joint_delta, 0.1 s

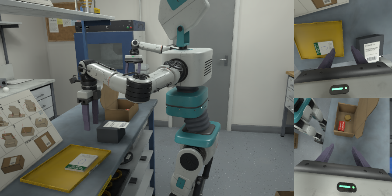R joints 98 46 -85 67 119 -97 -78, 530 -246 1086, -11 46 -88, 97 23 0, 76. L joints 116 94 -105 114 92 -98 31, 343 463 1009, 4 0 -100, 18 -98 1, 67. Torso joints 395. Base. Camera -331 1261 1400, 43 -86 -26, -90 -44 -3

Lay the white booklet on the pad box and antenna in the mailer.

R501499500500500499501500 L549552447422458480365500 T499
